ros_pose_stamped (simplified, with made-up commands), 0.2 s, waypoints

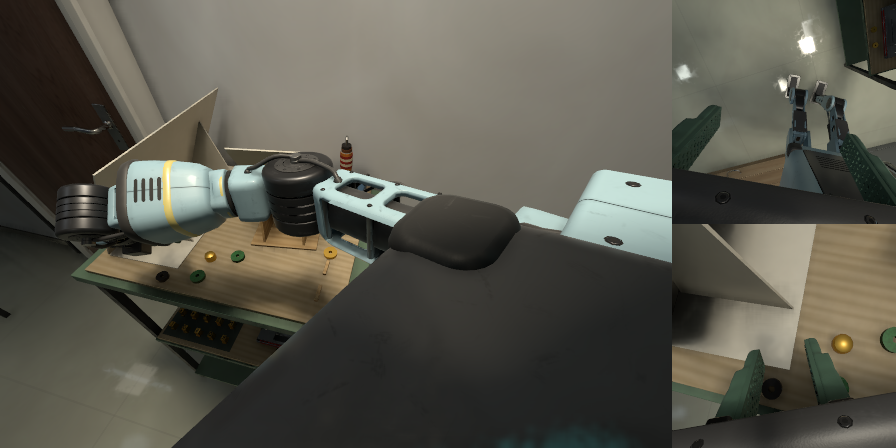R 658 -82 105, 42 -31 -85, -59 -81 0, 38. L 260 239 388, 0 0 -100, 0 -100 0, 110. Base. Head -46 46. Camera 116 -58 555, 49 -50 -71, -72 -70 0
right_pose: {position: {x: 0.6585, y: -0.0815, z: 0.1048}, orientation: {x: 0.915, y: -0.299, z: 0.258, w: 0.084}}
right_gripper: {position: 0.0380}
left_pose: {position: {x: 0.2600, y: 0.2394, z: 0.3885}, orientation: {x: -1.000, y: 0.000, z: 0.000, w: 0.000}}
left_gripper: {position: 0.1100}
base: {forward: 0.0000, left: 0.0000, turn_left: 0.000}
head: {pan: -0.800, tilt: 0.795}

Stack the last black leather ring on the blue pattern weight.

right_pose: {position: {x: 0.6553, y: -0.0525, z: 0.0706}, orientation: {x: 0.918, y: -0.283, z: 0.265, w: 0.078}}
left_pose: {position: {x: 0.2600, y: 0.2398, z: 0.3884}, orientation: {x: -1.000, y: 0.000, z: 0.000, w: 0.000}}
